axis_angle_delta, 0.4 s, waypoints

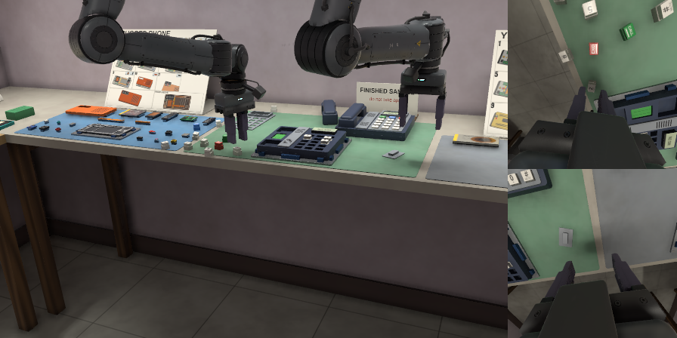R 271 -309 100, 0 1 -100, 0 -100 -1, 71. L 202 147 45, 0 0 -100, 89 -46 0, 26. Base. Camera -986 -480 494, 83 41 -38, 42 -91 -6

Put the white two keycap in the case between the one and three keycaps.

right position: 0.1 0.0 0.0; rotation: -0.61 -0.78 0.17 0.1
left position: -0.1 0.3 -0.4; rotation: -0.01 -0.02 1.00 1.3
base: 0.0 0.0 0.0
